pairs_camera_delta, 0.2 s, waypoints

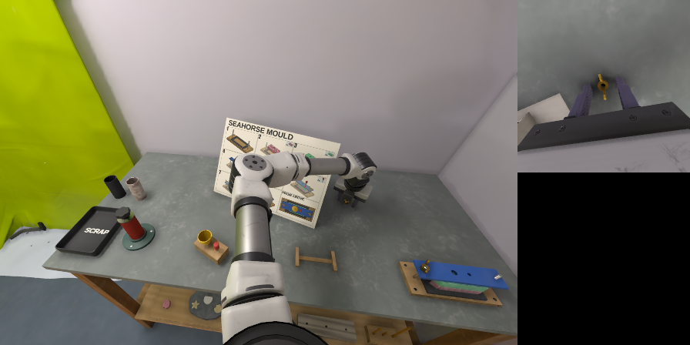R 342 109 798, 15 58 80, 81 40 -44, 44. Base. Camera 621, 0 -76 -66

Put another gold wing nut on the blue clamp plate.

position x=+0 y=+0 z=+0 grip=-40 | base forward=+0 left=+0 turn_left=+0.0
